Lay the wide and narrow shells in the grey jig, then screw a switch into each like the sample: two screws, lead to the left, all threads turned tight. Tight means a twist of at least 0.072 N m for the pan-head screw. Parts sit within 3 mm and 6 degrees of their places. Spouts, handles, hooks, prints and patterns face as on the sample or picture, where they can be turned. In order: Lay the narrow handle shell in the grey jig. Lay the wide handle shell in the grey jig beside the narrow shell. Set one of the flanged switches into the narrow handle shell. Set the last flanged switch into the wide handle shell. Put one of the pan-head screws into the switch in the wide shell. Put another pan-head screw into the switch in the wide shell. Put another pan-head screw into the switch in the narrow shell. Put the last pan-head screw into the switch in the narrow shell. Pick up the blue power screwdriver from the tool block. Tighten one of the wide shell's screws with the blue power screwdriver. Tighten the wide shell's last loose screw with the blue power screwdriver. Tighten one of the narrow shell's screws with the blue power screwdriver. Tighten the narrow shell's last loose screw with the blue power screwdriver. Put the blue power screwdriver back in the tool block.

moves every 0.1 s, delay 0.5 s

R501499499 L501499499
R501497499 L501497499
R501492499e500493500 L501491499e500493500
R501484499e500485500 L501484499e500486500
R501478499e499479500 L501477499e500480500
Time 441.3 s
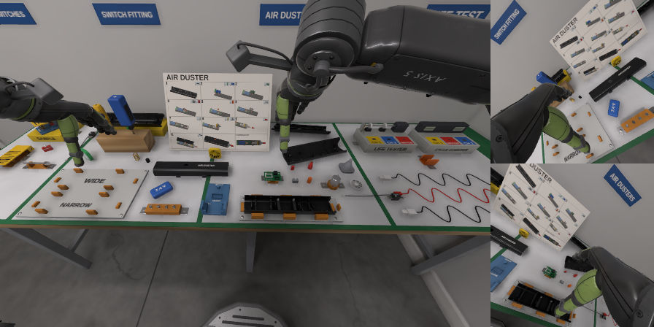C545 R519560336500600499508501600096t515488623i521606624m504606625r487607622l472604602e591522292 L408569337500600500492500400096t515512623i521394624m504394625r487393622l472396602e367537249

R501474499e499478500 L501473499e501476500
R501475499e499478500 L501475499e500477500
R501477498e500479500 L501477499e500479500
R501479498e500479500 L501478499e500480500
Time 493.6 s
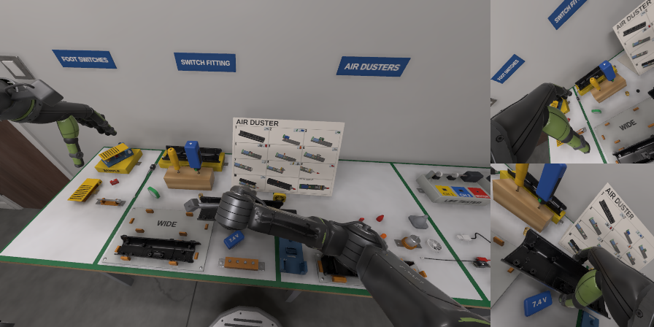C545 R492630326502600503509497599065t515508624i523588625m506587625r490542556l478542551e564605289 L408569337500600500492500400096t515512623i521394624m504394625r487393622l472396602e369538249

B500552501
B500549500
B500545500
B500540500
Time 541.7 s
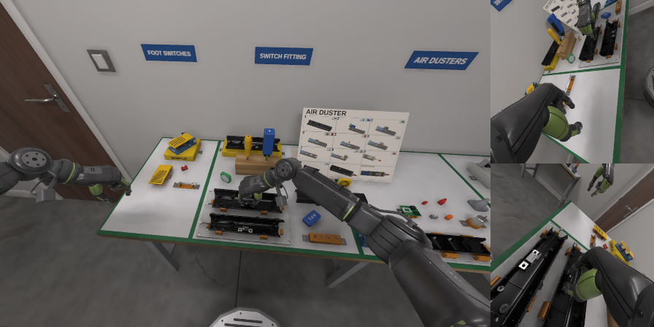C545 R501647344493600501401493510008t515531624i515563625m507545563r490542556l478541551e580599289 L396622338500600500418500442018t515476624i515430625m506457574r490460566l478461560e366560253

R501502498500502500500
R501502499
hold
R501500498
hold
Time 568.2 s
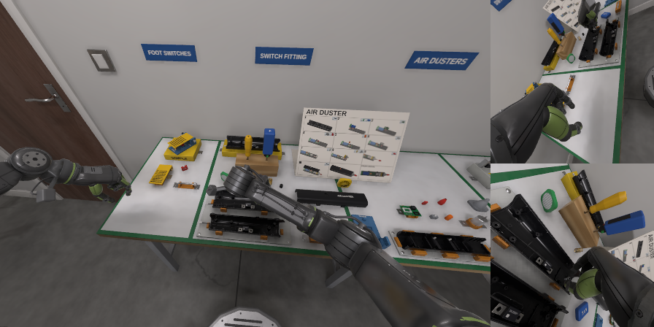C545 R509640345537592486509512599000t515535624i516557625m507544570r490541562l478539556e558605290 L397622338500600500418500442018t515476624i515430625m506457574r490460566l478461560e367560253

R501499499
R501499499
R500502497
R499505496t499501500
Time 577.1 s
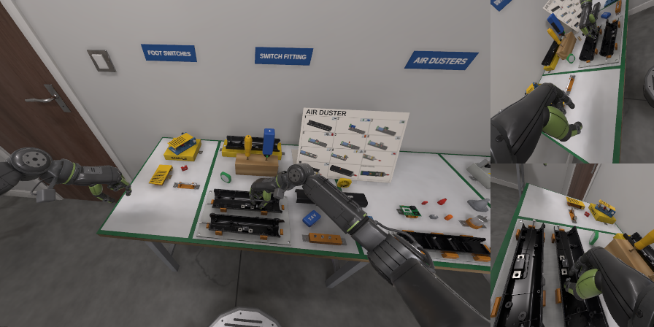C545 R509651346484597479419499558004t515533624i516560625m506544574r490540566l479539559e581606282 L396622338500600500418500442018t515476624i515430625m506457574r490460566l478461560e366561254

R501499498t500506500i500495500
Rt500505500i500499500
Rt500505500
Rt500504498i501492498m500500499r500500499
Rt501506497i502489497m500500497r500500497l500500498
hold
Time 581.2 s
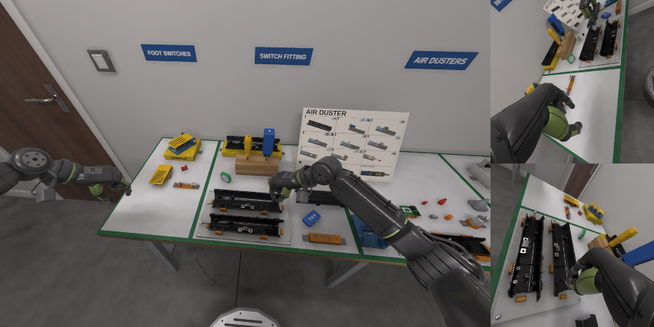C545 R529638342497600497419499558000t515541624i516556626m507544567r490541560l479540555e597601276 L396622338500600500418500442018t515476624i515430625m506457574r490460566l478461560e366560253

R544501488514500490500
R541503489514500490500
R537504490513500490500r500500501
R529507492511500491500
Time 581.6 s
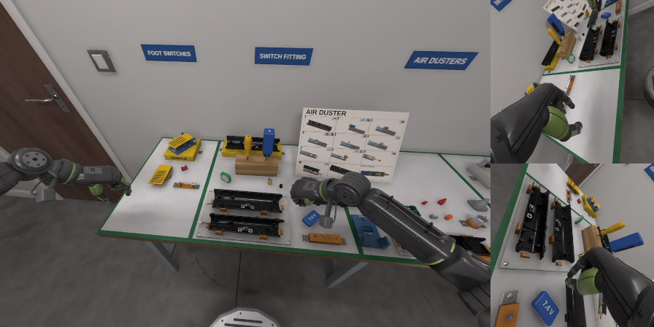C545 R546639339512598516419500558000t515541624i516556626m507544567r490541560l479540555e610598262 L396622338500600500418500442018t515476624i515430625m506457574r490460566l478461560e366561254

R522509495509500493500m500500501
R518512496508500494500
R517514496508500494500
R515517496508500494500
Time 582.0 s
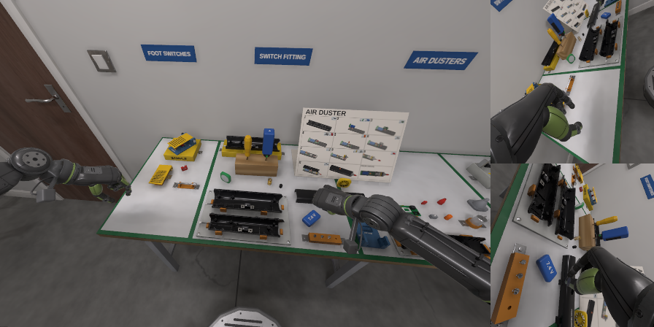C545 R567640335528587540419499558000t515541624i516556626m507544567r490541560l479540555e621591247 L396622338500600500418500442018t515476624i515430625m506457574r490460566l478461560e366561254

R513517497508500494500
R511515497507500495500
R509511497506500496500
R506506498
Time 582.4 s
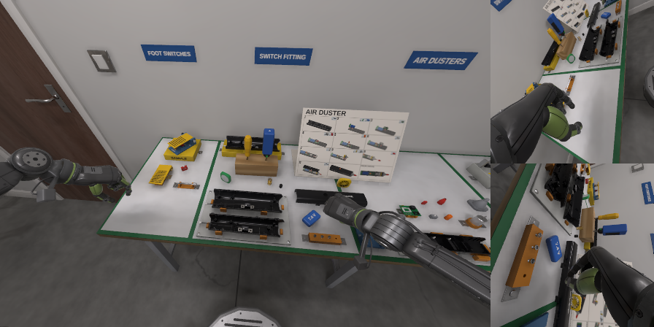C545 R577644333537578551419500558000t515541624i516556626m507544568r490541560l479540555e624588238 L396622338500600500418500442018t515476624i515430625m506457574r490460566l478461560e366561254

hold
hold
hold
hold
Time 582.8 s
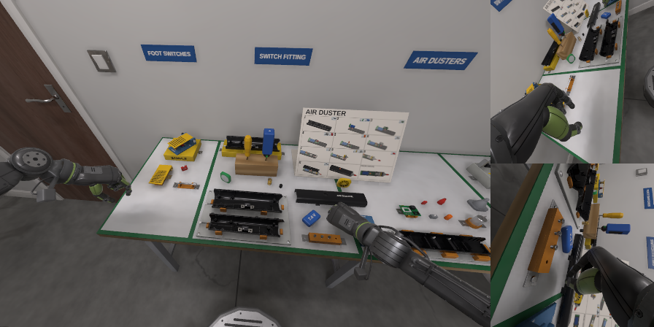C545 R582651332542569559419500558000t515541624i516556626m507544568r490541561l479540555e622593231 L396622338500600500418500442018t515476624i515430625m506457574r490460566l478461560e366561254

R500504499
R500508499
R501508499
R501506499
R500505499
R500504499
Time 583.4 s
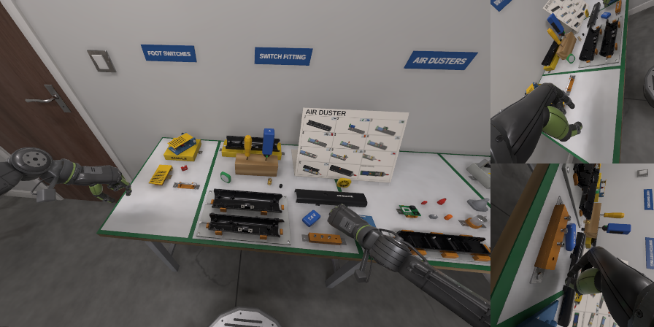C545 R583652332543567560419500558000t515541624i516556626m507544568r490541561l479540555e621594230 L396622338500600500418500442018t515476624i515430625m506457574r490460566l478461560e366561254

hold
R501500499
hold
hold
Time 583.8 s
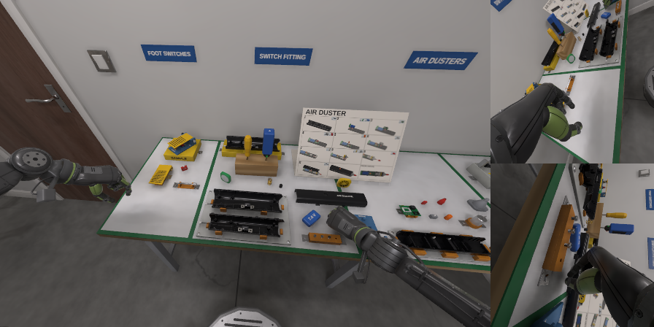C545 R583655332543567560419500558000t515541624i516556626m507544568r490541561l479540555e620596229 L396622338500600500418500442018t515476624i515430625m506457574r490460566l478461560e366561254

Rt501504498i500497499
Rt500501500i500499500
Rt500499500i500501500
Rt500497500i500503500
Rt500495500i500505500
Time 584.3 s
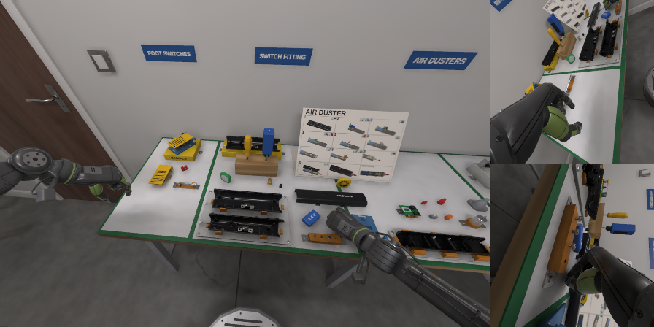C545 R583656332543567560419500558000t515541624i516556626m507544568r490541561l479540555e619597229 L396622338500600500418500442018t515476624i515430625m506457574r490460566l478461560e366561254

Rt500489500i499509500m500500502r500500502l500500502
Rt500491500i499505500m500499503
Rm500499504l500500503
Rr500500502
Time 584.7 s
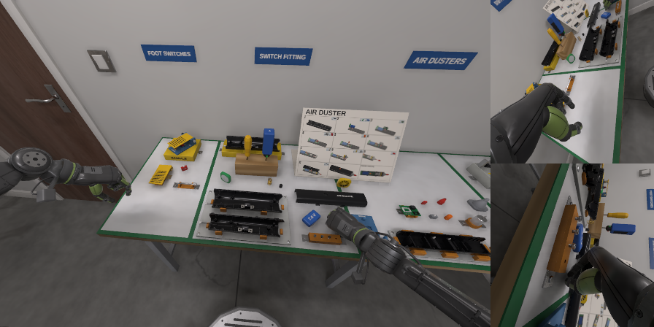C545 R583656332543567560419500558000t515540625i516557626m507544568r490541561l479540555e619597229 L396622338500600500418500442018t515476624i515430625m506457574r490460566l478461560e366561254

Rm500500502
Rm500501502r500500502l500499501
hold
Rr500499501l500499501
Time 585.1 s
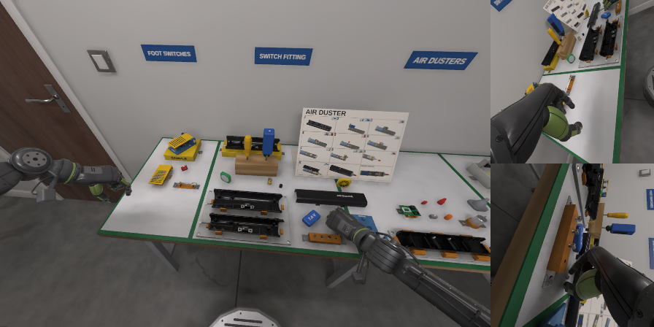C545 R583656332543567560419500558008t515531624i515564626m507543571r490541562l479540556e619597229 L396622338500600500418500442018t515476624i515430625m506457574r490460566l478461560e366561254

Rr500499501
hold
R500498499
R500495498
R500491498
R500489498498500502500
R499488499495500504500
R500488501491500507500
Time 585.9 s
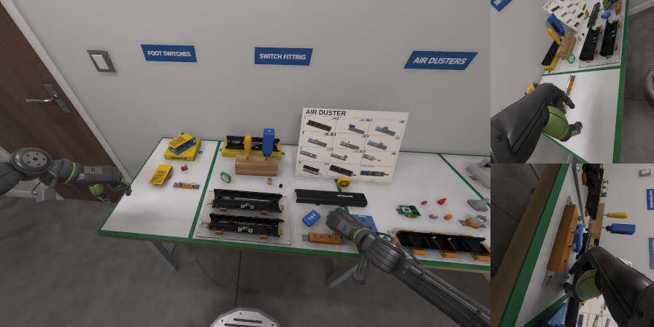C545 R583656332543567560419500558010t515530624i515564626m507544574r490540565l478539559e619597229 L396622338500600500418500442018t515476624i515430625m506457574r490460566l478461560e366561254

R502489502487500509500
R503489502486500510500
R504489502486500510500
R503490501486500510500
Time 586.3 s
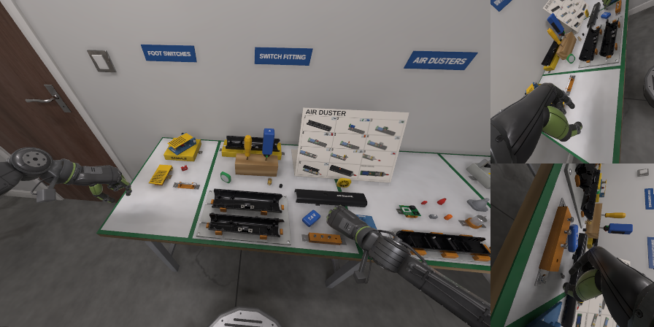C545 R583653332542569559419500558010t515530624i515564626m507544574r490540565l478539559e621595230 L396622338500600500418500442018t515476624i515430625m506457574r490460566l478461560e366561254

R502490501486500511500
R502490502486500511500
R502490502486500511500
R501490502486500511500
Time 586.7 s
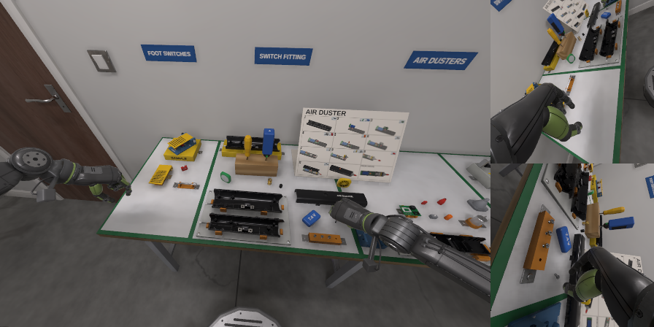C545 R583649332532584544419500558010t515530624i515564626m507544574r490540565l478539559e626584237 L396622338500600500418500442018t515476624i515430625m506457574r490460566l478461560e366561254

R501490502486500510500
R502491502486500510500
R502491501487500510500
R501494500492500506500
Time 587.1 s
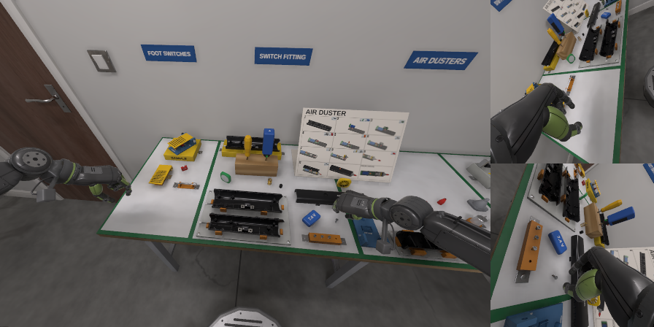C545 R584645333518595525419500558010t515530624i515564626m507544574r490540565l478539559e627577243 L396622338500600500418500442018t515476624i515430625m506457574r490460566l478461560e366561254

hold
hold
hold
Rt500499500i500502500
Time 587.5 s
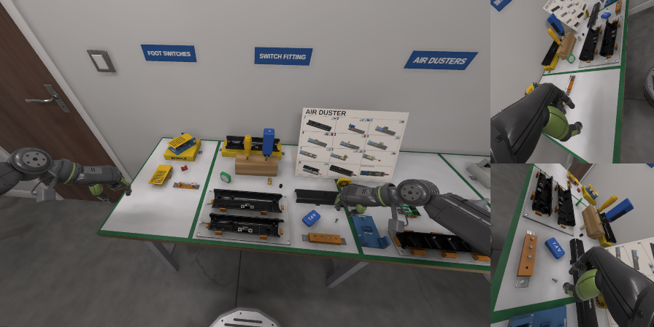C545 R584642333503600505418500558010t515530624i515564626m507544574r490540565l478539559e626578248 L396622338500600500418500442018t515476624i515430625m506457574r490460566l478461560e366561254

Rt499490502i499512502
Rt499476502i499527501
Rt500466499i500534498
Rt501469497i501527496
Ri501515497
hold
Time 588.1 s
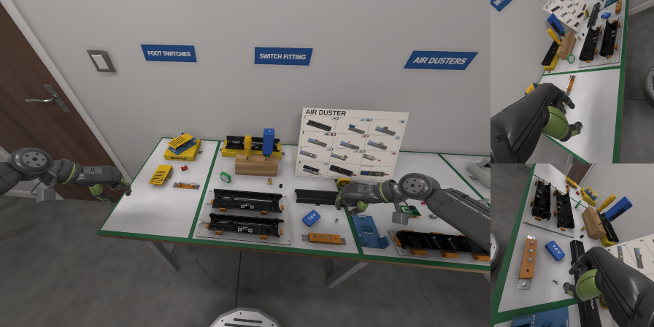C545 R584641333500600500418500558010t515529624i515565626m507544574r490540565l478539559e625579250 L396622338500600500418500442018t515476624i515430625m506457574r490460566l478461560e366561254

hold
hold
hold
R501499499500501500500t500515501i500489502
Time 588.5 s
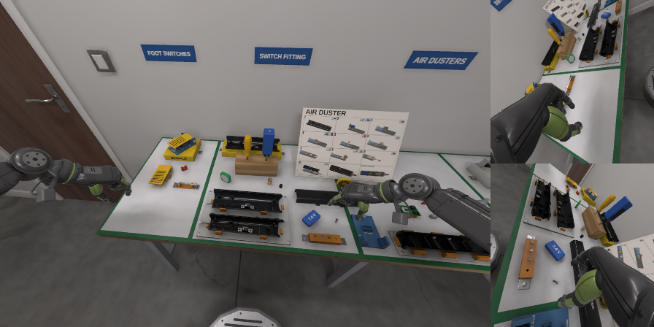C545 R584641333500600500418500558061t515496625i515600625m507544574r490540565l478539559e625579250 L396622338500600500418500442018t515476624i515430625m506457574r490460566l478461560e366561254

R501502499t500516500i500488502
R501513500500502500500t500514497i500485497
R501524500500503500500t500509492i500489492
R501525499t500512484i500487482e496508503
R501520499500501500500t501510486i501489486e497506503
R501511500t500511491i501490492
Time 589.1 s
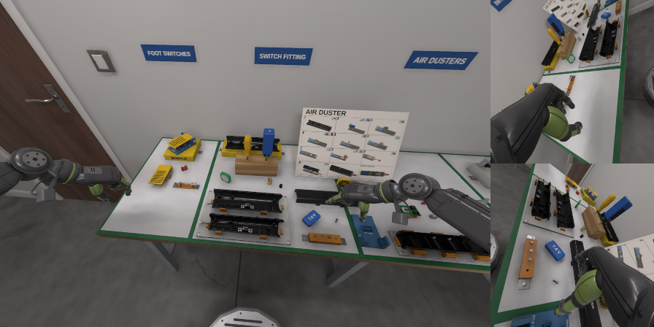C545 R584641333500600500419500558066t515492624i515602625m507544574r490540565l478539559e625579250 L396622338500600500418500442018t515476624i515430625m506457574r490460566l478461560e366561254

R500504499500501500500t501510497i502490499
R500499499t501512499i501488500
Ri501495500
Ri501495500
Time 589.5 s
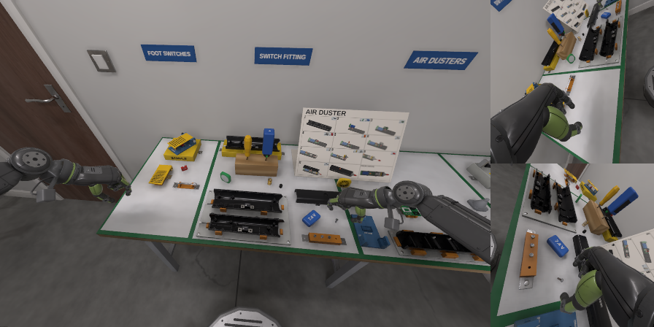C545 R584649333500600500420500561037t516511616i515582616m507544574r490540565l478539559e624582251 L396622338500600500418500442018t515476624i515430625m506457574r490460566l478461560e366561254

Rt500503500
Rt499495500i500497499m500500499
Rt500499499i501495498m500500497r500500498l501501498
R500500499t501499500i500499500m499500500r500500501l501500500
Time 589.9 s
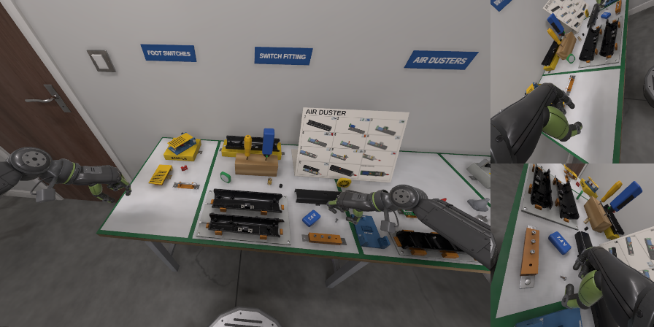C545 R584652333500600500421500562016t517525607i517568608m507544574r490540565l478539559e624583251 L396622338500600500418500442018t515476624i515430625m506457574r490460566l478461560e366561254

R500504500500499500500t501503499i500498499m500499500r499500500
R500508500500498500500t500502500i499502501m500500502r500500501l500500501
R500510500m500500501
R500509500
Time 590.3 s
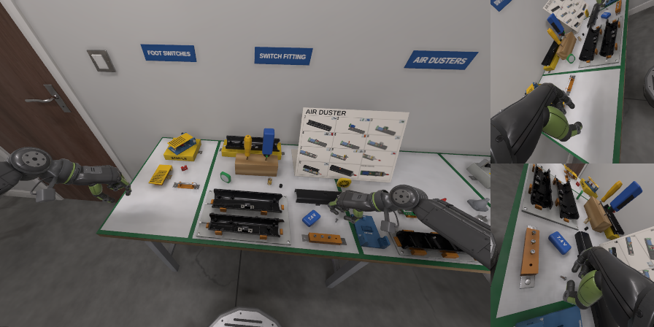C545 R584652333500600500421500562009t517529607i518563608m507544574r490540565l478539559e624583251 L396622338500600500418500442018t515476624i515430625m506457574r490460566l478461560e366561254

R500508499i500501500
R500507499
hold
hold
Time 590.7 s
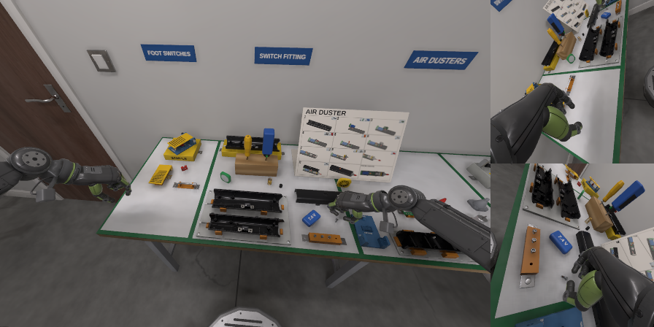C545 R584654333500600500420500560007t518530606i518561607m506543574r490540565l479539559e623584252 L396622338500600500418500442018t515476624i515430625m506457574r490460566l478461560e366561254

hold
R501500499
R502502499
hold
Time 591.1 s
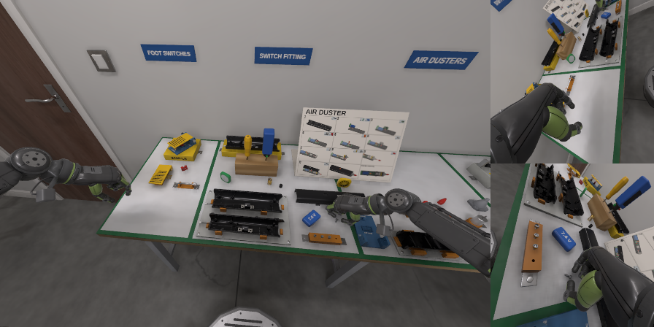C545 R584658333500600500420500560008t517530606i518563608m506544574r491540566l479539559e622586252 L396622338500600500418500442018t515476624i515430625m506457574r490460566l478461560e366561254

hold
hold
Rt500505500i500495500
hold
Ri501495500
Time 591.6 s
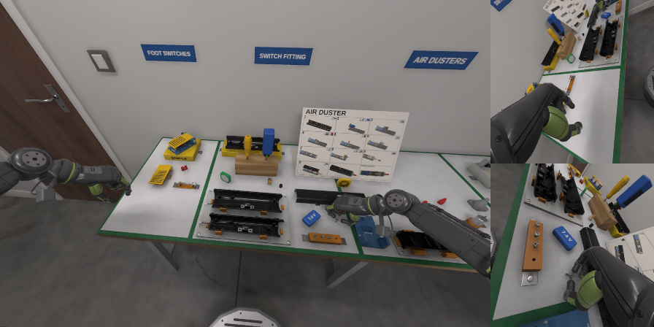C545 R584659333500600500420500560008t517530606i518563608m506544574r491540566l479539559e621586252 L396622338500600500418500442018t515476624i515430625m506457574r490460566l478461560e366561254

Ri501495500
R500499500t500501500i501495500
Rt500497500i500495500
Rt500499500i500499499
Rt500501499i500499498m500500498r499500499l500500499
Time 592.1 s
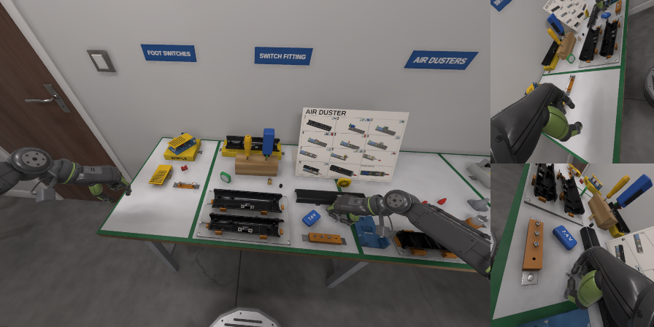C545 R584659333500600500420500560002t517535606i518559608m506544574r491540566l479539559e621586252 L396622338500600500418500442018t515476624i515430625m506457574r490460566l478461560e366561254

Rt500503499i500498499m500500497r500500497l500500498
Rm500500497r500500497l500500497
Rm500500497r500500497
Rm500500497r500501498l500501498
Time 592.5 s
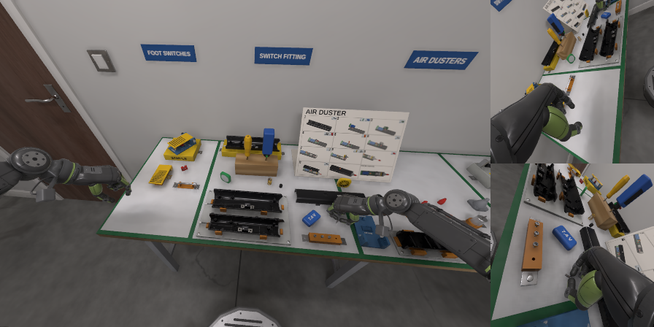C545 R584659334500600500420500560000t517534606i519554608m506544574r491540566l479539559e621586253 L396622338500600500418500442018t515476624i515430625m506457574r490460566l478461560e366561254

hold
R501498499r500501499
R501496499
R500494499
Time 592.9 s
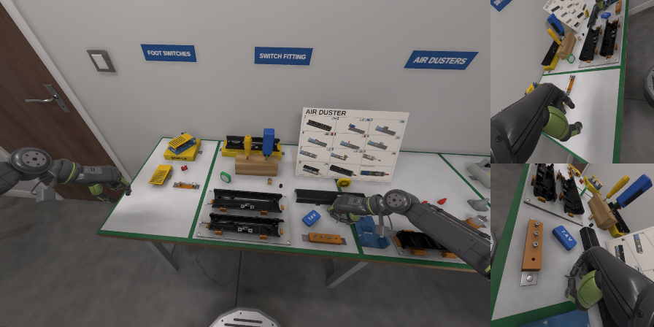C545 R584659334500600500420500560000t517535606i519553608m506544571r490540563l479539557e621587253 L396622338500600500418500442018t515476624i515430625m506457574r490460566l478461560e366561254

R500493499
R500491499
R500488499
R500485499
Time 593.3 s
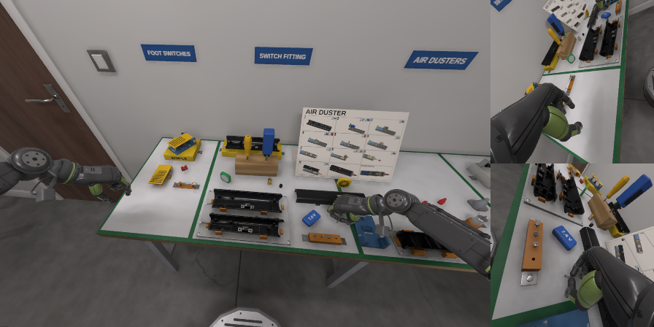C545 R584659334500600500420500560000t517535606i519553608m506544569r490541561l478540555e621586253 L396622338500600500418500442018t515476624i515430625m506457574r490460566l478461560e366561254

R501485499
R501488499
hold
hold
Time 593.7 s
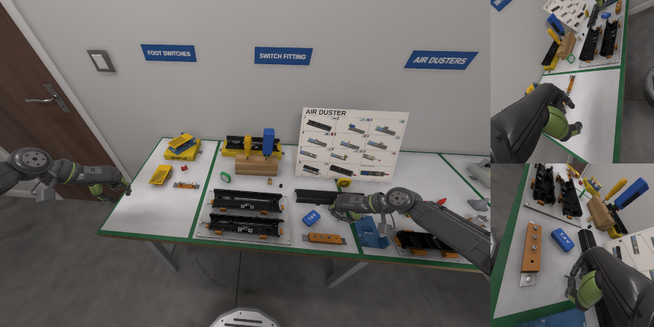C545 R584656334500600500420500560000t517535606i519553608m506544569r490541561l478540555e622585252 L396622338500600500418500442018t515476624i515430625m506457574r490460566l478461560e366561254

hold
hold
Rt501503499i501497498
R499499500
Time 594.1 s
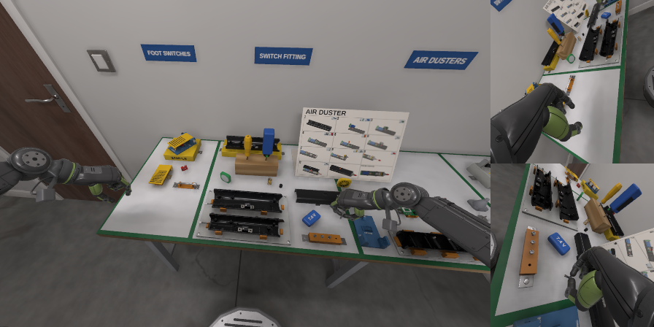C545 R584651334500600500420500560000t517535606i519553608m506544569r490541561l478540555e623583251 L396622338500600500418500442018t515476624i515430625m506457574r490460566l478461560e366561254

hold
hold
hold
Ri500500501
Rt500501500
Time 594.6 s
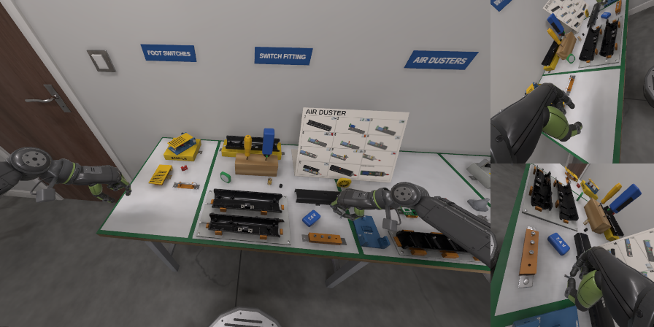C545 R584651334500600500420500560000t517535606i519553608m506544569r490541561l478540555e623583251 L396622338500600500418500442018t515476624i515430625m506457574r490460566l478461560e366561254

Ri500499500
Rt500502500
hold
Ri500499500
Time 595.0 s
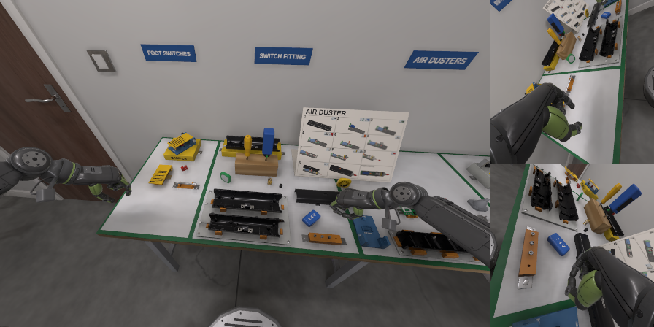C545 R584651334500600500420500560000t518537606i520551606m506544569r490541561l478540555e623583252 L396622338500600500418500442018t515476624i515430625m506457574r490460566l478461560e366561254

hold
Rt500502499i500498499
Ri500498499
hold
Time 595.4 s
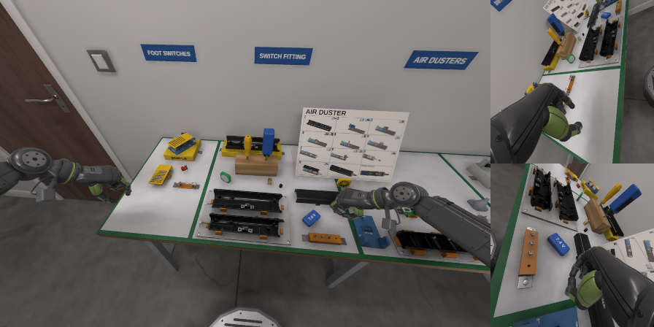C545 R584651334500600500420500560000t518538606i520551607m506544569r490541561l478540555e623583252 L396622338500600500418500442018t515476624i515430625m506457574r490460566l478461560e366561254

R500494499
R500484499
R501485499
hold
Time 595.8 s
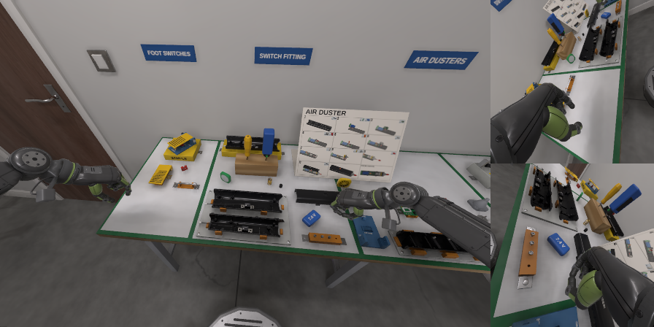C545 R584651334500600500420500560000t518538606i519550607m506544568r490541561l478540555e623583252 L396622338500600500418500442018t515476624i515430625m506457574r490460566l478461560e366561254

hold
R500498499
R500493499
R501487499
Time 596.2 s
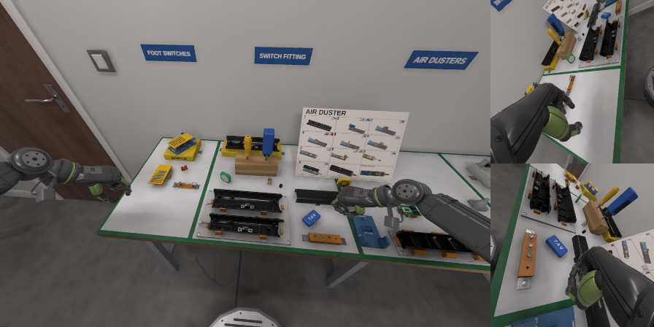C545 R584647334500600500420500560000t518538606i519550607m506544568r490541561l478540555e624582251 L396622338500600500418500442018t515476624i515430625m506457574r490460566l478461560e366561254

R501486499
R500488499
R500492499
hold
hold
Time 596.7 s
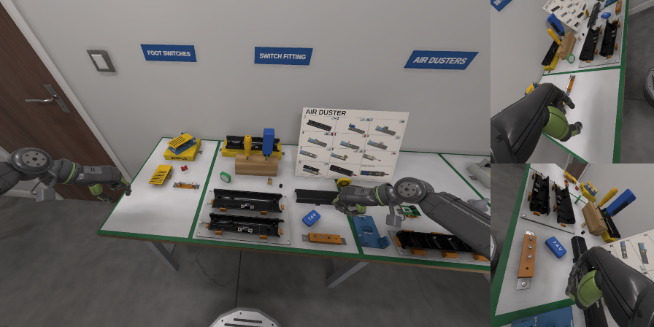C545 R584646334500600500420500560000t518538606i519550607m506544568r490541561l478540555e624581251 L396622338500600500418500442018t515476624i515430625m506457574r490460566l478461560e366561254

hold
Rt500501501i500500502
Rt501496507i498511512m500500501
Rt497476518i495532519m500500502r500500501
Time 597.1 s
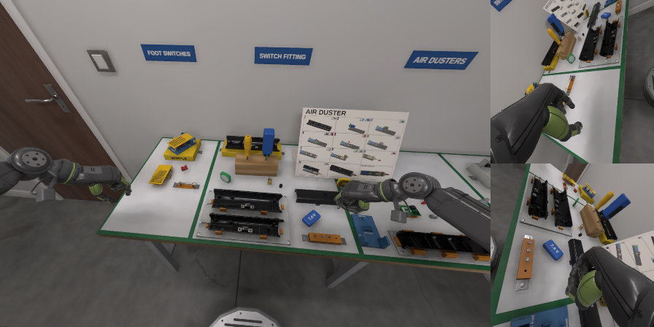C545 R584640334500600500420500560000t518538606i519550607m506544568r490541561l478540555e625579251 L396622338500600500418500442018t515476624i515430625m506457574r490460566l478461560e366561254

Rt499458516i496547513m500500502r500500502l500500502
Rt499458508i498540503m500500505l501499503
Rt500476500r500500502
Rt499490498i501508498r500500502l500499503
Rt499495499l500500502
Rt499497499r500500502l500500501
